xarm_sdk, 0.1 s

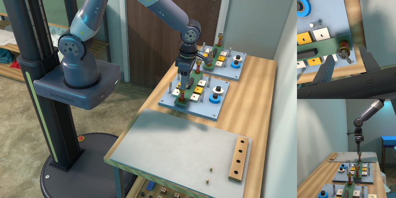R 489 113 925, 0 0 -100, 5 -100 0, 54. Base. Camera 697 -755 1531, -31 72 -62, 92 40 1
arm.set_servo_cartesian([489.3, 113.3, 924.7, -179.9, 0.0, 3.0])
arm.set_gripper_position(415)
base.move(0.0, 0.0, 0.0)

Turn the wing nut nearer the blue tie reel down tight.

arm.set_servo_cartesian([481.4, 121.2, 924.1, -179.9, 0.1, 3.0])
